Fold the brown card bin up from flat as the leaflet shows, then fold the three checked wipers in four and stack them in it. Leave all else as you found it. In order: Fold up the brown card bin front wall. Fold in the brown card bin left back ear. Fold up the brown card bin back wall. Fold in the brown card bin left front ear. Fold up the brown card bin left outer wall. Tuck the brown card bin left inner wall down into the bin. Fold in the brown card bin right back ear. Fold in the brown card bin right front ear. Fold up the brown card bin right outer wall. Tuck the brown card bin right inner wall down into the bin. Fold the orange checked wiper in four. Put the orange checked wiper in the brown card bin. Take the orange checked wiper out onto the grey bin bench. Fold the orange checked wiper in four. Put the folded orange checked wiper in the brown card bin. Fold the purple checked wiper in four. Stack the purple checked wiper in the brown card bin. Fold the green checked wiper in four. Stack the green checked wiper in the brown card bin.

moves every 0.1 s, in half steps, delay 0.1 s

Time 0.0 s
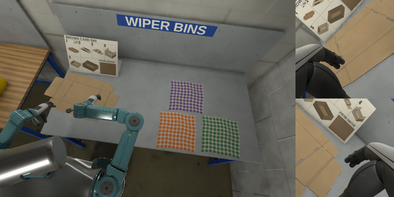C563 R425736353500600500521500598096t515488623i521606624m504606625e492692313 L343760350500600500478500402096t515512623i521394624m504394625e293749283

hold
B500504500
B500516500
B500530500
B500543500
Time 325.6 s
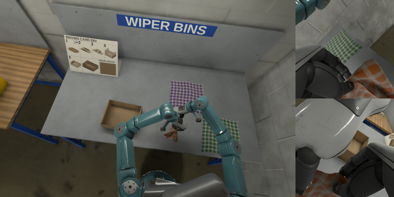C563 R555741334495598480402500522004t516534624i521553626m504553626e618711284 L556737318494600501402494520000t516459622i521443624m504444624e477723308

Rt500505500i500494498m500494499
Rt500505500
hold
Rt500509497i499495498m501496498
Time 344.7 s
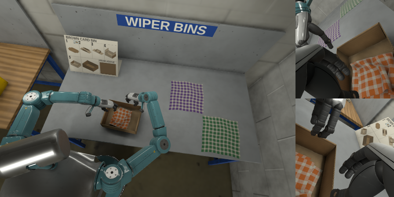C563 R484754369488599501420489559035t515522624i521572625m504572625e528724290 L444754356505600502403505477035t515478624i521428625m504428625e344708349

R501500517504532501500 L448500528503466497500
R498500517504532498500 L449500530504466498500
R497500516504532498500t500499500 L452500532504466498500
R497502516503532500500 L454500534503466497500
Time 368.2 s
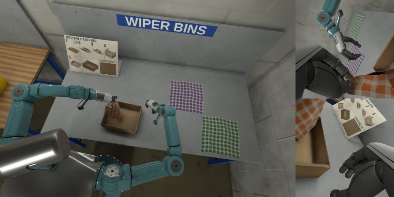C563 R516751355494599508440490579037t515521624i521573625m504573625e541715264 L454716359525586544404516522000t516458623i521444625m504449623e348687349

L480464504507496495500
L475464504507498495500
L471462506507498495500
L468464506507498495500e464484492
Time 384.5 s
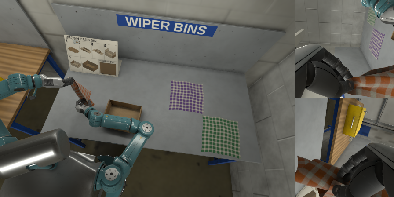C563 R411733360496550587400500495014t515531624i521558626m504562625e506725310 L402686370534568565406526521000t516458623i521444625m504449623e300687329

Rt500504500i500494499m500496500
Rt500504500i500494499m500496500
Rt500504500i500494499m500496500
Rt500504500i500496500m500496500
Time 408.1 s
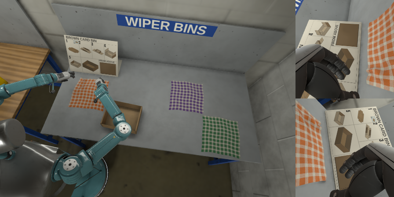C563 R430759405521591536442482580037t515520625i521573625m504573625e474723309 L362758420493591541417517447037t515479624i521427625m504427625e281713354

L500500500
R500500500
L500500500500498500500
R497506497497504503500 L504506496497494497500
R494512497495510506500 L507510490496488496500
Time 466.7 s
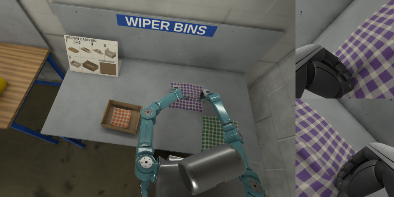C563 R626786397500600500512500599001t516541622i520556624m504558624e640732302 L570786405501600500487500401000t516458622i520443624m504443624e512725333

Lm500503499
hold
Lt502486495
Lm500503499
R501508499 L499506499
R501502499500502500500 L499502499i500511496
R501492499i500490497 L497492500501500501500t502486494m500504499
R501480499503500500500 L499480499
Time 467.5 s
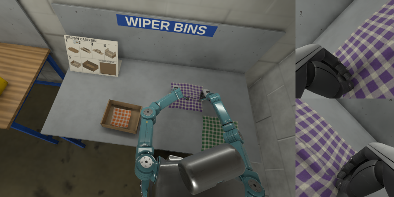C563 R626785397500600500513500599000t516542622i520556624m504557624e641732302 L570785404500600500487500401000t516458622i521443624m504443624e511725333

R503472500t502514495m501497499 L500472500503500500500
R501470499503500500500 L500470500503500500500
R500470500i499490496m500496499 L500470500503500500500m501504498
R500470500503502500500t501515494i499489496m500496499 L500470500503500500500t501485494
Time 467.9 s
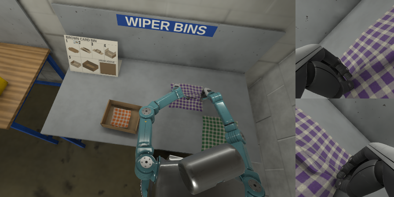C563 R626779397500600502513498599000t516542623i521556625m504557624e644732301 L570779404500600502487502401000t516458622i521443624m504443624e509723334

R500470500504502498500 L500472500503500500500
R501470499504502498500 L499472501503502500500
R500470497i500488495m500496498 L499470501503502500500
R500470497503502500500 L500470500503502500500i499512496
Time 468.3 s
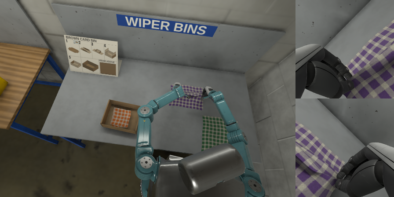C563 R626772397501600505514495599000t516542623i521556625m504556624e646731301 L569772405500600505486505401000t516457622i521443624m505443624e507721334

R499472499504502498500 L500470500506502500500
R499472499504500498500t501516494 L499472501m500505498
R498470496503500500500 L497472500503502500500
R498470496504502501500 L499472499503502500500
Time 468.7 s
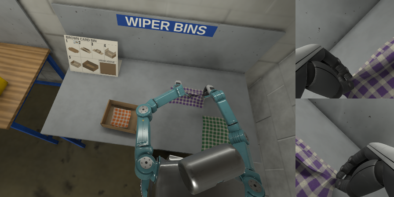C563 R626766396501600508515492599000t516542623i522556625m504556624e648730301 L569766405501600508485508401000t516458623i520444625m505444624e505719335

R497472497506502500500 L499472499504502498500e489484503
R496472496504502498500 L497472500504502498500i500512495e488482505
R494470495504502498500 L494470500504502498500
R491468492 L493468496504502498500
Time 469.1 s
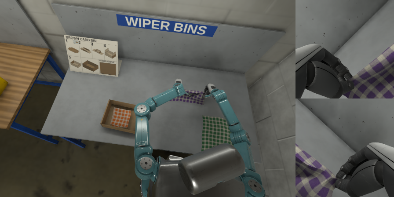C563 R625759395502599512517488598000t516542623i522557625m504556624e649730300 L569760405502599511483511402000t516458623i521444625m505444624e502715336

R490468491503502500500 L488470495503502500500
R488474489504502498500 L487474494504502501500
R485482489504502498500 L487478494
R484490488503502500500 L484484494503502500500
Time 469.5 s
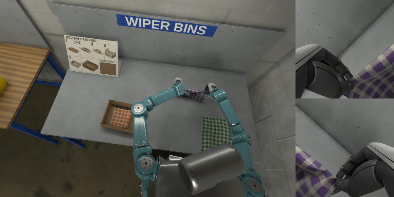C563 R623753393503599515518485597000t516542623i522557625m504556624e650729300 L566754404502599514482514403000t516458623i521444625m505444624e497714336

R484494488501502501500e503498500 L483490492
R481494488500502500500 L480494493501502499500
R478494486500502500500 L478494491501502499500
R474496484500502500500 L475496489
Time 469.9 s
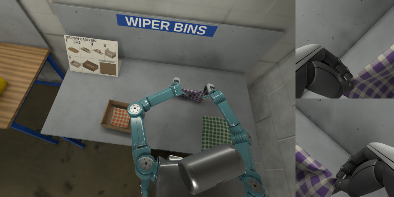C563 R618752390503599515519484597000t516542623i522557625m504556624e650729300 L562752402503599515481516403000t516458623i521444625m505444624e492713335

R472498483501502499500 L471496487500502500500
R471498484501502499500 L470496486500504500500
R474498484500502500500 L474498487
R477500487500502500500 L478500488500502500500
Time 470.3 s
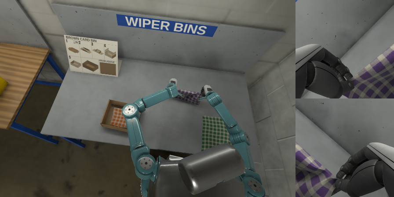C563 R612751387504599516521483596000t516542623i522557625m504556624e648731300 L556751399503599516479516404000t516458623i521444625m505444624e484713333

R487502491 L484500494
hold
R500500500
hold
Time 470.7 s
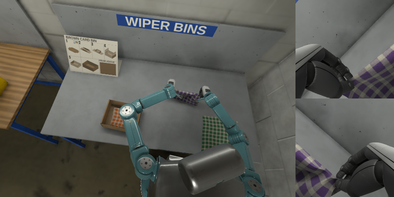C563 R611751386504599516521483596000t516542623i522557625m504556624e647731300 L554751398503599516478516404000t516458623i521444625m505444624e482714332

hold
L500500500
hold
hold
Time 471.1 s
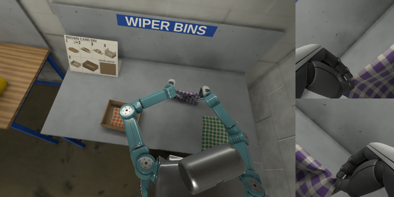C563 R611751386504599516521484596000t516542623i522557625m504556624e647731300 L554751398503599516478516404000t516458623i521444625m505444624e482714332

hold
hold
hold
hold
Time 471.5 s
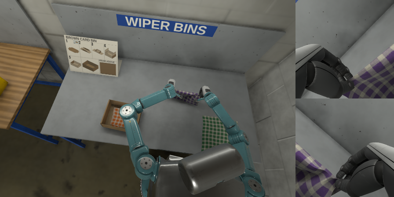C563 R611751386504599516521484596000t516542623i522557625m504556624e647731300 L554751398503599516478516404000t516458623i521444625m505444624e482714332

hold
hold
hold
hold
hold
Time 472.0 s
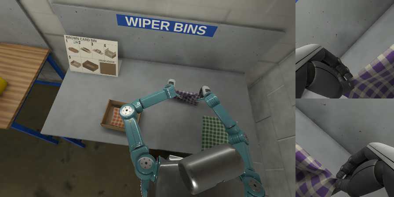C563 R611751386504599516521484596000t516542623i522557625m504556624e647731300 L554751398503599516478516404000t516458623i521444625m505444624e482714332

hold
R500502494 L498504493503500500500
R498506487503500500500 L497508489
R496510480 L495512482
R493512475 L495514476501500499500
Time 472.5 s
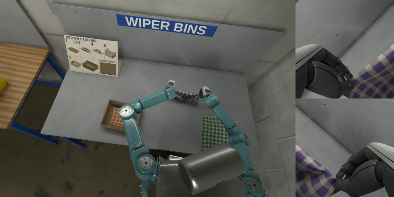C563 R610752384504598517521482596000t516542623i522557625m504556624e648733299 L553752397503598517479517404000t516458623i521444625m505444624e481715331

R493516472 L494516473
R494516473503500500500 L494516473503500500500e484504494
R494516473 L494516473
R494516473 L493516475
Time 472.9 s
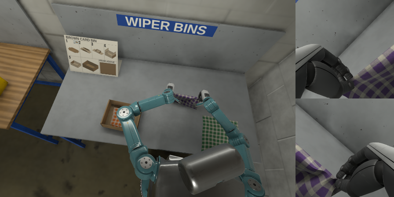C563 R609755378504598519521481596000t516542623i522557625m504556624e651738296 L552755391504598519479519404000t516458623i521444625m505444624e477716330

R494516473501500499500 L494518473501500499500
R494516473 L494518473
R493516475 L494516473503500500500
R495516476503500500500 L496516475
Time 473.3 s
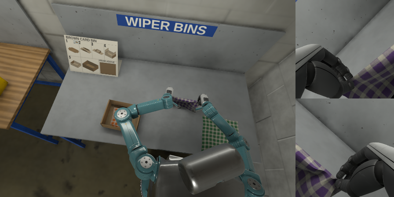C563 R608759373504598520521480596000t516542623i522557625m504556624e652741292 L551759385505598520479520404000t516458623i521444625m505444624e474719327

R496518475e512512484 L495516476
R494518473e511510485 L493518475503500500500
R493518475501500499500 L494518473
R495520476 L493518475
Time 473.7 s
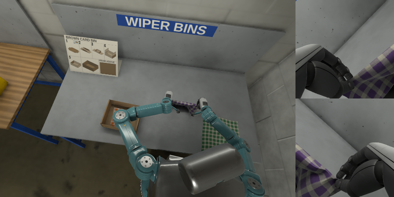C563 R606763367504598521521478595000t516542623i522557625m504556624e654744289 L550763380505597522479523405000t516458623i521444625m505444624e471721325

R496518478503500500500 L495520476501500499500
R495520476503500500500 L496520478503500500500
R495520476503500500500 L495520476503500500500
R495520476503500500500 L495520476503500500500
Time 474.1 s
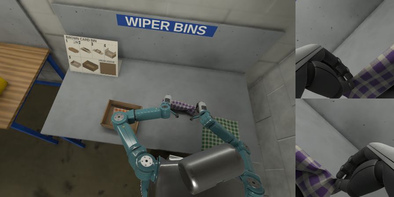C563 R605767362505597523521476595000t516542623i522557625m504556624e655748285 L549767375505597524479524405000t516458623i521444625m505444624e469724323

R496520478504500498500 L495522476504500498500
R496522478504500498500 L495522479
R495522476 L496522478503500500500e494508492
R495522476503500500500 L496520478503500500500e494506492
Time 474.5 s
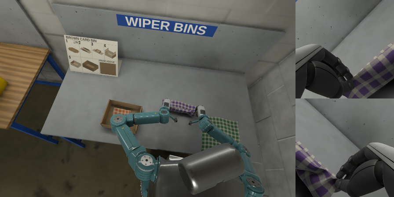C563 R604771357505596526521473594000t516542623i522557625m504556624e656751281 L548771370506596526479527406000t516458623i521444625m505444624e467727321

R496520478 L495520476503500500500e492510490
R495520476503500500500 L495522476503500500500e494514489
R495522476 L495522476503500500500e494514489
R495520476504500498500 L495520476503500500500e494512489
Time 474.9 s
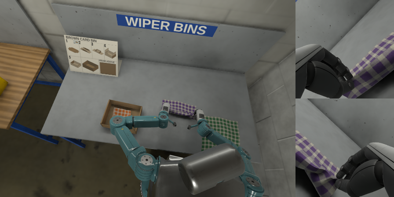C563 R603776352506596528521471594000t516542623i522557625m504556624e656754277 L547776365506596528479529407000t516458623i521444625m505444624e465729318

R495520476 L495520476503500500500e494512489
R495518476 L495518476e494512489
R495518476501500499500 L495518476501498499500e494512489
R493516475 L494516473503500500500e494512489
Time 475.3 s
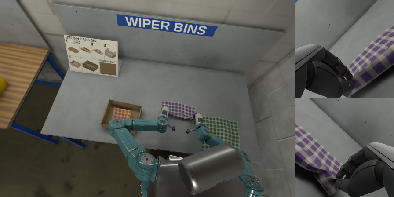C563 R602780347506595530520470593000t516542623i522557625m504556624e657756273 L545780360506595530479531407000t516458623i521444625m505444624e464732316

R494514473503502500500 L494514473503500500500e494510489
R494514471503500500500 L493514472503500500500
R494510471 L494510471
R494508473501500499500 L493508472
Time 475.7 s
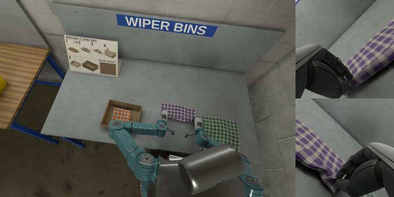C563 R601783341507595532520468592000t516542623i522557625m504556624e657758269 L544783354507595532480533408000t516458623i521444625m505444624e463734313

R495504479e503504494 L493504478
R496502483e503500497 L496502483
R498500490 L500502492
hold
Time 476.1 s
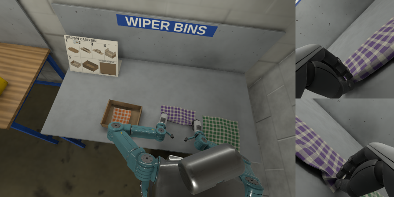C563 R600783337507594532520467592000t516542623i522557625m504556624e657759268 L543784349507594532480533408000t516458623i521444625m505444624e462735312

hold
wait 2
Rt501515494i498488496 Lt501485494i499511496
Rt501513495i499489496m501496499 L500500500501500499500t501486495i499510496m500504499
Rt501512495i499490496 Lt501487495
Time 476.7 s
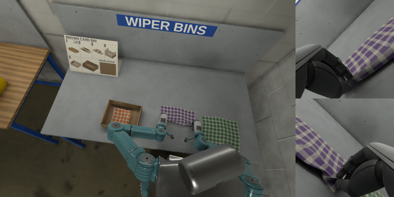C563 R599784337507594532520467592000t516542623i521556625m504556624e657759268 L543784349507594532480533408000t516458623i522444625m505444624e462735312

Rt501507497i500493497m500498499 L499500499t500492497i499507497m500502499
R500500497t499498500i499500499m500502500 L500500497t499502500i499500500m500498500
Rt499492501i499504500m500505501 L500500497t499509501i500496500m500496500
R498500496t499491502 L498500496i500496501m500496501
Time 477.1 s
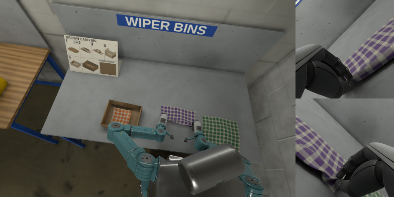C563 R599784336507594532520467592003t516540623i521557624m504558624e657759268 L543784349507594533480533408003t516460623i521443625m504442625e462735312

R498500496t499489501i500507501m500506501 L498500496t499511502i500493501m500495501
R498498496t500494501i500504501m500503501 L498498496t500505501i500496501
R500498494499500501500t500494500i500506501m500505500 L500498494497500500500t500506500i500495500m500495500
R500496492496500502500t500498500i500502500m500502500 L498496493496500502500t500501500i500499500m500498500
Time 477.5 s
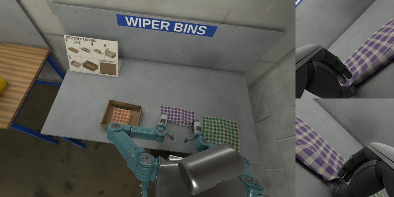C563 R599783335507595532520468592018t515530625i521563626m504563626e657759267 L543784348507595532480533408018t515470625i521437626m504437625e461735311

R498494490493500502500t500495500i500505500m500505500 L498492490494500500500t500505500i500495500m500495500
R497490492493500502500t500499500i500501500m500502500 L498490490493500502500t500502500i500498500m500498500
R498484493493500502500t500494500i500506500m500506500 L497486492493500502500t500506500i500494500m500494500
R500478494490500502500t500498500i500502500m500502500 L498478496490500502500t500502500i500499500m500499500
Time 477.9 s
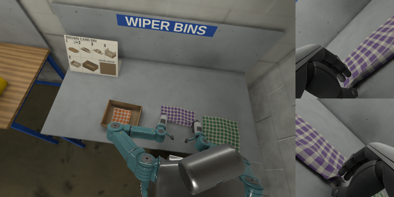C563 R599781333506596527521473594026t515526625i521567626m504568626e657759268 L542782345506596527479528406026t515473625i521433626m504433625e461734312

R500466497486500504500t500494500i500506500m500506500 L500466497486500504500t500506500i500494500m500494500
R499456501483500504500 L500458500483500504500e502468521
R500454506485500502500 L502456507485500502500e504466522
R502460510486500504500 L502460513486500504500
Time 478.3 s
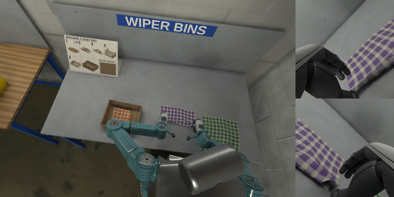C563 R599773333503599516521483596037t515521624i521573626m504573626e654757274 L542773345504598517479517404036t515479625i521427626m504427625e461728316

R504470514489500503500 L502468513489500503500
R504480514493500502500 L503478511493500502500
R502490507 L502490507
R500496500499500499500
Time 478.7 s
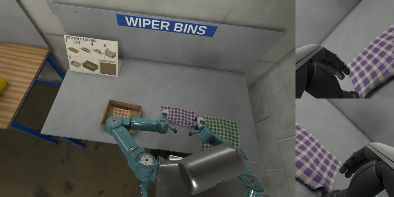C563 R599768335502599510522489597037t515521624i521573626m504573626e653755278 L543769347502599511479511403037t515479625i521427626m504427625e462725318

hold
R500500500500500500500
R500500503500498500500 L501500499499502499500
R502500507500492500500 L501498499497508500500
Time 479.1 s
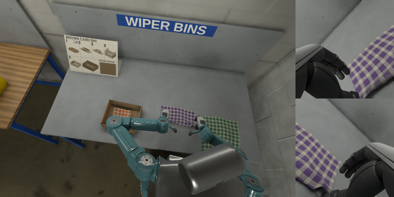C563 R599768335502599510521490597037t515521624i521573626m504573626e653755278 L543768347503599511478511403037t515479625i521427626m504427625e462725318

R502498513500486500500 L503496500499514501500
R504498520499478501500e527482503 L507496501499522501500
R503498524497470500500 L510498498499530501500
R500500527497466500500 L510498498499532501500
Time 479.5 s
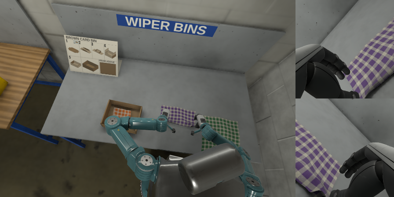C563 R600768339501600509505491599037t515521624i521573626m504573626e658752279 L544768347503600509463509408037t515479625i521427626m504427625e459723317

R498500526499466501500 L510498498497532500500
R500498527500466500500 L511498499497532500500
R497498527499466499500 L514498499499532501500
R494500527497468500500 L515498498499532501500
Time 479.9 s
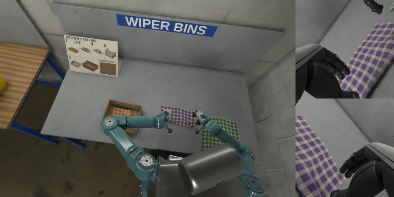C563 R599768344499600507479493598037t515521624i521573626m504573626e662748280 L547767346504600506442508419037t515479625i521427626m504427625e457720316

R493498526499468501500 L514498499497532500500e497482503
R491498525499466501500 L514500499497532500500e499482504
R491500525499466499500 L515500498497530500500
R490500523499468499500 L518500498497532500500
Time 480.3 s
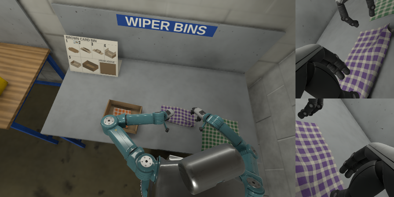C563 R597767350498600505456494589037t515521624i521573626m504573626e663744282 L550767346505600504424506435037t515479625i521427626m504427625e457717317

R488500522499468501500 L518500498499532501500
R486500525499468501500 L520502499499532501500
R482500526499466499500 L523502499499532501500
R476502527500466497500 L524502500500532500500
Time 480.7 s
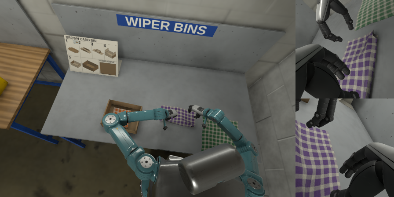C563 R594767355497600503435496576037t515521624i521573626m504573626e661740287 L555768346504600501411504455037t515479625i521427626m504427625e460715320

R472504526500468500500 L524502500501532501500
R469504526500468500500 L525506499500532503500
R467504527500466497500 L528506501499532501500
R465508527500466497500 L528506501499532501500
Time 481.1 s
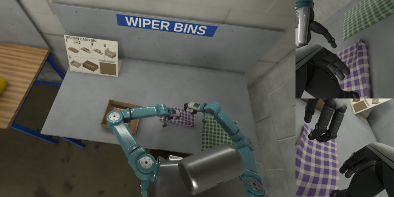C563 R587768361497600502418497557037t515521624i521573626m504573626e654737294 L560768346503600500402503478037t515479625i521427626m504427625e465715324

R464508524499468499500 L527508500500532500500
R464508522500468500500 L527510500500532500500
R466512520500466500500 L528512501500532503500e536502519
R467524519500468497500 L530524500500530503500e542506519
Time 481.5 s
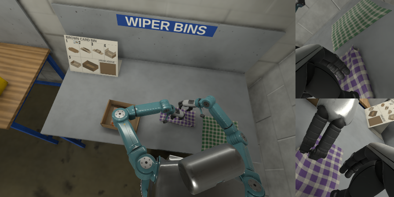C563 R580771366498600500406498535037t515521624i521573626m504573626e643733301 L566770346502600499400502502037t515479625i521427626m504427625e473716328

R470534516500472497500 L527536500500526503500
R476544511501480499500 L518546500501520501500
R485548505501486499500 L511546499501512501500
R493542502 L506540500500506500500
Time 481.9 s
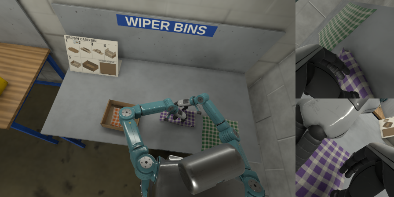C563 R574779368499600500402499519037t515521624i521573626m504573626e632732304 L571779346501600499402501517037t515479625i521427626m504427625e480721330

R499530501500498500500 L500530500
R500520500 L500518500
R500510500 L500508500
hold
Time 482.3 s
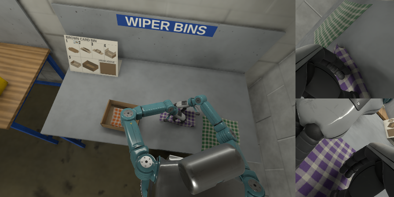C563 R574784368499600500402499518037t515521624i521573626m504573626e630733304 L571784346501600499402501518037t515479625i521427626m504427625e481723329

hold
L500500500
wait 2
R500504500 L500504500
R500506500 L500506500
R500508500 L500508500
